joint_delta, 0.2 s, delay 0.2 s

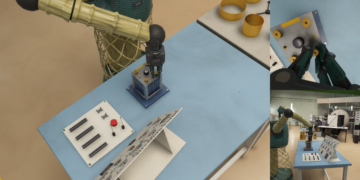R joints 135 37 44 117 -63 -64 -95, 648 -158 1044, 0 0 -100, 45 89 0, 13. Torso joints 636. Base. Camera 1339 -562 2056, -53 22 -82, 49 87 -8

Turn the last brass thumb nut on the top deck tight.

R550449424498559558956487 B500500500
